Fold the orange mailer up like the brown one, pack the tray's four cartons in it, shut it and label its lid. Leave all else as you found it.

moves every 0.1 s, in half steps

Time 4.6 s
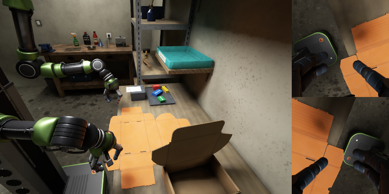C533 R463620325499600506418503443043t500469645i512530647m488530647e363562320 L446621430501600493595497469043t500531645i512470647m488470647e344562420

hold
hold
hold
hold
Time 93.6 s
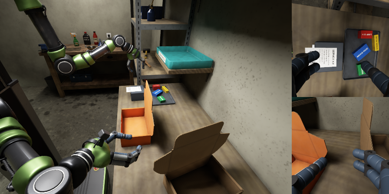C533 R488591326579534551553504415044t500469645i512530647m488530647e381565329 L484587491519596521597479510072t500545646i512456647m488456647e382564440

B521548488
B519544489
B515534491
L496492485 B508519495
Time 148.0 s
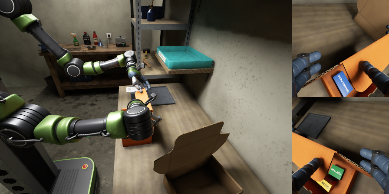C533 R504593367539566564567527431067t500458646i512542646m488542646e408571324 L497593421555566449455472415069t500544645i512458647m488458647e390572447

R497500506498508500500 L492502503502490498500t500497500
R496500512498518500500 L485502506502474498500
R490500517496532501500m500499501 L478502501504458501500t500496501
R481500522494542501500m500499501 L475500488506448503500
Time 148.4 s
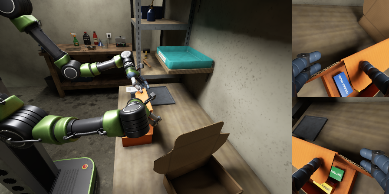C533 R504593368545567559560527425068t500458646i512542646m488543646e404573325 L496593421561567457466473410068t500544645i512458647m488458647e384576445

R474498527494546503500t500500499 L475498476507448505500
R474498529493544505500 L478500467505450507500t500497500
R476500531495536509500m500496500 L485500464505460509500m500501500
R479500533495528509500t500499500m500494500 L491502460503470510500t500499500m500503500
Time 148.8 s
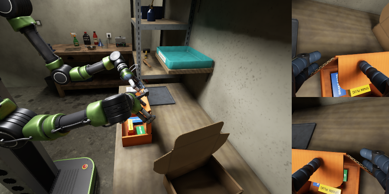C533 R501593372556571543538524411070t500458645i512542646m488547647e393579329 L492593418567571478495475403068t500541646i512458647m488453647e372581440

R483502532497516510500m500492500 L495502461503480510500m500506500
R485502532497508508500t500502500i500498500m500497500 L497504463501490508500t500501500m500509500
R488502525t500507500i500495500m500494500 L498504471501496506500t500502500m500512500
Rt500512499i500491500m500490500 L499502482m500513500
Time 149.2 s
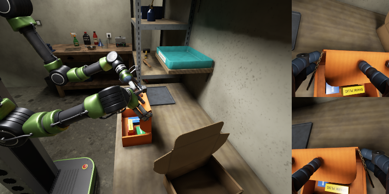C533 R498593376555575537530524408070t500459645i512543646m488550647e390580331 L492593413565574484504475403069t500541645i512457647m488451646e372581438

R495502509502500502500t500513499i500488500m500487500 Lt500502500m500514499
R497502506t500509499i500489499m500489500 Lt500502500m500513499
Rt500504500i500491500m500494500 Lt500502500i500503500m500512499
Rt500499501i500494500m500498500 Lt500502500i500504500
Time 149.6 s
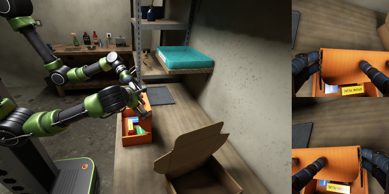C533 R498593377555575538530525408061t500466645i512543646m488545647e390580331 L492594412564575485505476403069t500543645i512456646m488457646e372581437

R488504502500496498500t500497501i500495500m500499500 L489502494500502498500
R472510500499492494500t500496501i500496500m500501500 L473506490501506494500i500504500m500511500
R456516498499490490500 L457512488504510488500t500499500i500505500
R446522497500490484500t500497500i500496500 L447518487506512483500t500499500
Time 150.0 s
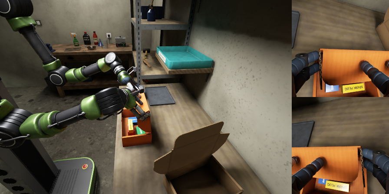C533 R495594376556573539534523409066t500463645i512544646m488548647e386581330 L489595411566573484502477403070t500544645i512456646m488458646e368582437

R442530496501490476500t500497500i500496500m500499500 L444526484508512475500
R442536494502492468500m500499500 L442534484508510469500i500505500
R445542492503492462500 L444540484511508463500i500506500
R447546493504494458500t500503500i500492500m500495500 L446546484511506461500
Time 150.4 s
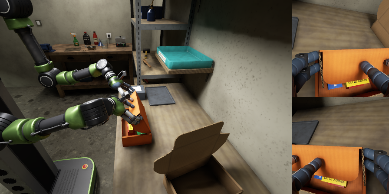C533 R485599375566561543542517411070t500460645i512546646m488549647e371584329 L479599410577561484493483402070t500544645i512456646m488459647e353585437

R452550493504494458500t500507499i500489500m500492500 L451548487512506459500i500507501
R456552494504494458500t500510499i500487500m500490500 L455552490512506459500
R463552493501496462500m500492500 L463550491511504461500t500498501i500508501
R469550494501498464500t500504500i500490500m500495500 L467548491511504465500i500508500m500506499
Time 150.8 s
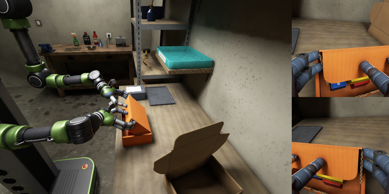C533 R477607373578542546548507412063t500464645i512545646m488545647e356585328 L471607408590542485487493401068t500543645i512456647m488462647e338585437

R480538497502498474500t500500501i500492500m500498500 L477536493510502475500m500505500
R490522501t500498500i500494500m500500499 L486520496506502487500i500509500m500504500
R496508501501500494500t500497500i500495500m500501500 Lm500503500
Rt500496500 L499502496500502498500t500499499i500509499m500502499
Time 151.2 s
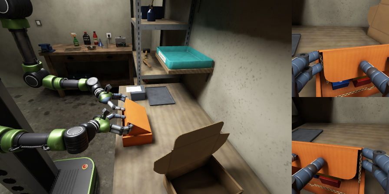C533 R475612372582532547549502413064t500464645i512544646m488545646e352585328 L469612408594532486486498401067t500543646i512457647m488462647e333585438

R499502504i500496500m500502500 L499500496i500509499m500501499
Rt500497500
Lt500498500i500509499m500501500
Rm500501500 Lm500500501
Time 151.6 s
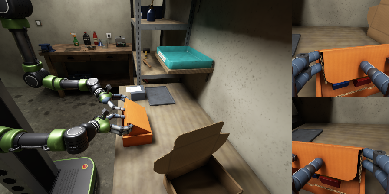C533 R475612372583532547549502413068t500461645i512545646m488546647e352585328 L469612408594532485485498401068t500544645i512457647m488461646e333585438

R498508502501500494500i500496500 L497506495503502494500
R494522501502500486500 L495520495504502484500t500497500i500510499m500499500
R492534501501500478500 L493532495507502477500
R490540501502498474500i500494500 L491538495508502473500
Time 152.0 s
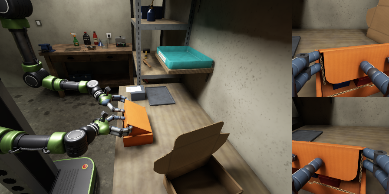C533 R474615372585525547549499413069t500460645i512546646m488547647e351585328 L468615408596525485485501401069t500544645i512457647m488459647e333585438

R490542501502498472500t500501500m500499500 L491540495508502473500
R490542501502498472500t500502500i500492500m500498500 L491542495508502473500
R492534501503500478500t500504500i500491500m500497500 L492532497507500479500
R496518501502500486500t500503500 L494518497506500487500t500497500
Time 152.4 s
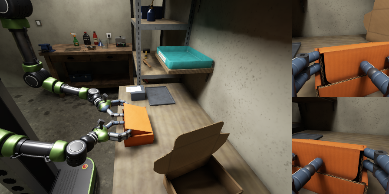C533 R473622372587511548549492413068t500461645i512547646m488546647e352585328 L467622408598511485485507401069t500544645i512457646m488458647e334585438

R498506502t500502500m500498500 Li500510499
Rt500501500i500492500m500499500 Li500510499
Rt500500501i500493500m500500501 Lt500497500
Rt500499500i500494500m500501500
R491498495 L490498501i500511499
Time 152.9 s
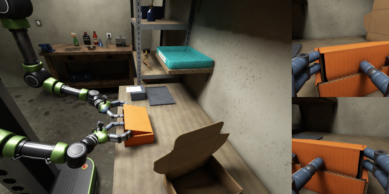C533 R473623372587508548548492413068t500461645i512547646m488547647e352585328 L466623408599509486485509402068t500543645i512458646m488458647e334585438

R476498483t500499500 L473498506t500497500
R476484472499494508500t500501500i500493500m500499500 L459496521
R489460466499486518500t500497501i500497501m500495500 L448490539i500507500m500499500
R506434471494488531500 L451484564508498497500t500501500i500499501
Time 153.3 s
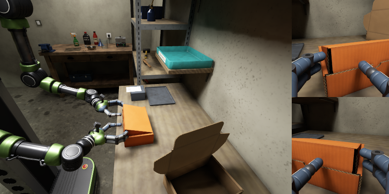C533 R470620368585512551552494415066t500460645i512541646m488546647e349585328 L461622411599509485485509402061t500541645i512467646m488459646e328584437

R518416484482500542500t500497500i500501500 L458480587523496495500t500502500i500493501
R536428505469514546500 L472478603547492494500i500492500
R557456522461528545500 L480478612572488494500i500493500
R557492526462532539500 L486482615586486494500t500501500i500496500
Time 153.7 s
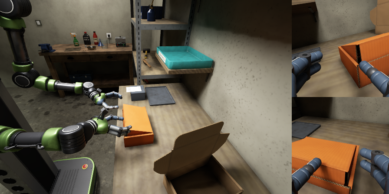C533 R476609367580542542549494413067t500457645i512542646m488542647e353585328 L455619428599509491489533406066t500542645i512460646m488458646e321583432

R538516519467528532500 L488488615590486494500
R509534507474520527500 L488496615589486496500
R488540500479514521500 L486502615591488501500
R480544497483512520500 L484512617590488504500
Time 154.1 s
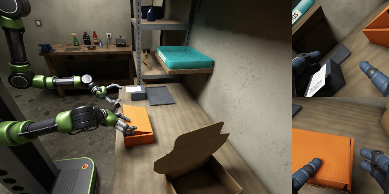C533 R480614369576562522538485409067t500457645i512542646m488542647e359585328 L453618450600508503496578438067t500543645i512458647m488458646e319582428

R482546498485510518500 L484520617592488507500
R490542501488508514500t500499500 L489528611586490508500
R494532501490506513500 L494532598577492511500
R498520502493504509500 L504530571555494510500
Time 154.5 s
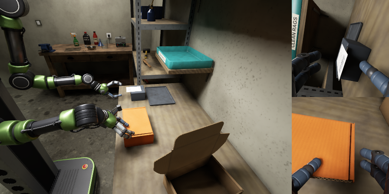C533 R478622369570570512534482408067t500457645i512542646m488542647e360585328 L451623470599508513494599486067t500543645i512458647m488458646e322582426

R498504500495504505500 L515522540
R503480496497508510500 L514516514512496502500
R511450495495514520500t500498501 L510508501
R513440496495514520500
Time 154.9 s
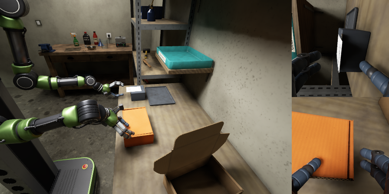C533 R478619368565575507531482407068t500457645i512542646m488542647e364585329 L453626475598509516491600499067t500543645i512458647m488458646e325583428

R508458497496510512500t500501500
Rt500501500
hold
hold
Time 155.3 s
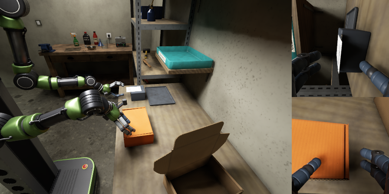C533 R479614368561579503528482406068t500457646i512542646m488542647e368585330 L453626475598509516491600499067t500543645i512458647m488458646e325583428

hold
hold
Lt500495500i500505500m500505500
Lt500488500i500512500m500512500
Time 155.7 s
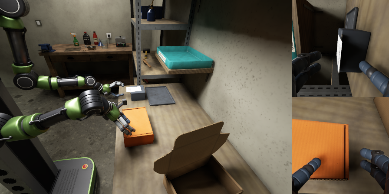C533 R480614368562579503528482406068t500457646i512542646m488542647e368585330 L453626475598509516491600499063t500541645i512460647m488460646e325583428

Lt500488500i500512500m500512500
Lt500488500i500512500m500512500
Lt500488500i500512500m500512500
Lt500495500i500504500m500505500
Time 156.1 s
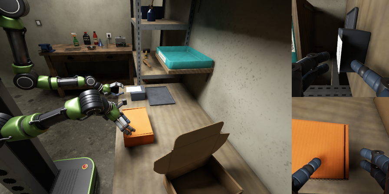C533 R479614368562579503528482406068t500457646i512542646m488542647e368585330 L453626475598509516491600499033t500525645i512475647m488475647e325583428

Lt500491497i500507498m500507498
Lt500496500i500504500m500504500
Li500504500m500504500
Lt500501501i500500501m500500501
Lt500487495i500511497m500510497
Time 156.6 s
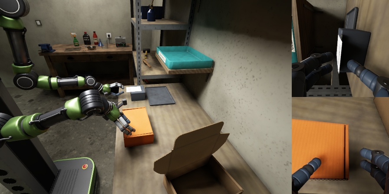C533 R479614368562579503528482406068t500457646i512542646m488542647e368585330 L453626475598509516491600499024t500521645i512479646m488479646e325583428

Lt500499500i500501500m500501500
L500498500t500492497i500507498m500507498
L508498501t500506503i500496502m500497502
L520500505i500497501
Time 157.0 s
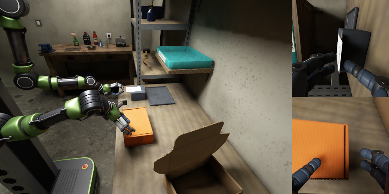C533 R479614368562579503528482406068t500457646i512542646m488542647e368585330 L454626475598509516491600499013t500515643i512484645m488484645e325583428

L539502507
L553502509
L542500506
L520498503
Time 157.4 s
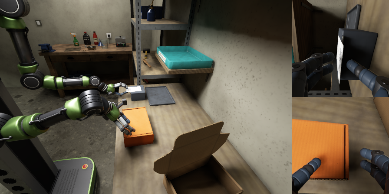C533 R480614368562579503528482406068t500457646i512542646m488542647e368585330 L461626477598508516492600499022t500520646i512481646m488481647e332584432

hold
hold
hold
hold
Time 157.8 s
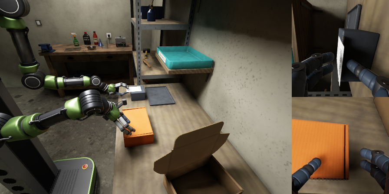C533 R479614368562579503528482406068t500457646i512542646m488542647e368585330 L462626477598509516491600499022t500520646i512481646m488481647e332584432

Ri500499500 Lt500499500m500501500
Rt500509500i500491500m500491500 Lt500495500i500505500m500506500
Rt500512500i500488500m500488500
Rt500512500i500488500m500488500 Lt500494500m500506500
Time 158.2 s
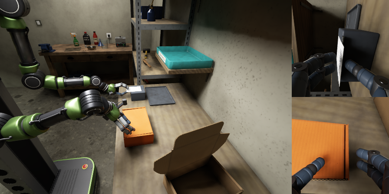C533 R480614368562579503528482406051t500465646i512534646m488534647e368585330 L462626477598509516491600499014t500516646i512485647m488486647e332585432

Rt500504500i500497500m500497500 Lt500494500i500505500m500506500
Rt500505499i500497500m500496500 Lt500494500i500505500m500506500
Rt500505500i500496500m500495500 Lt500494500i500505500m500506500
Rt500505500i500495500 Lt500494500i500505500m500506500
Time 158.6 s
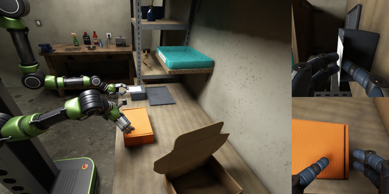C533 R479614368562579503528482406039t500472646i512529647m488528647e368585330 L462626477598509516491600499001t500509646i512490647m488492647e332585432

Rt500501500i500499500m500499500 Li500505500
Rt500504499i500497500m500497499 Li500505500m500502499
Rt500501500i500500501m500499500 Lt500497498i500501499m500504498
Rt500504499i500497499m500497499 Lt500494497i500503498m500506497
